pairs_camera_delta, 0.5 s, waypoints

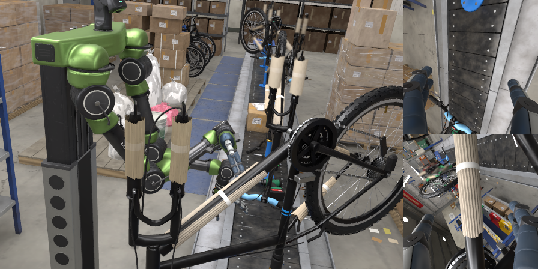R 121 108 1302, 24 71 -66, 29 60 75, 126, tips 0 -75 146, 12 74 147, -12 74 147. L 141 376 1798, 40 87 28, -90 33 28, 126, tips 0 75 145, 12 -74 147, -12 -74 147. Camera 1855, 8 -92 -38

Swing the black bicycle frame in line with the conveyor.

R: position x=+1 y=+46 z=-35 grip=-29 thumb thumb_x=+0 thumb_y=+19 thumb_z=-1 index index_x=+0 index_y=-18 index_z=-1 middle middle_x=+0 middle_y=-18 middle_z=-1 | L: position x=+1 y=+0 z=+0 rotation rx=+0.0 ry=+0.0 rz=-0.1
